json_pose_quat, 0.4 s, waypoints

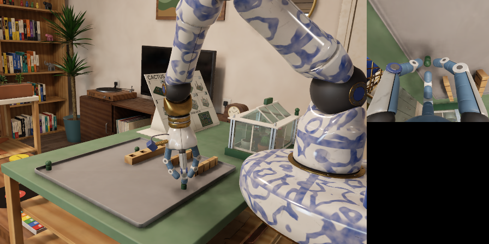R 403 60 45, -8 -11 -99, 64 -76 3, 26, tips 0 -21 146, 18 11 146, -18 11 146. Base. Camera -59 727 410, 56 -79 -25, -80 -59 6
{"arm": {"position": [0.403, 0.060, 0.045], "rotation": [0.039, 0.937, 0.342, -0.056], "gripper": 0.026, "thumb": [0.000, -0.021, 0.146], "index": [0.018, 0.011, 0.146], "middle": [-0.018, 0.011, 0.146]}, "base": [0.000, 0.000, 0.000]}

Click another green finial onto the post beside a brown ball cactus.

{"arm": {"position": [0.402, 0.059, 0.031], "rotation": [0.038, 0.937, 0.342, -0.054], "middle": [-0.018, 0.010, 0.146]}}
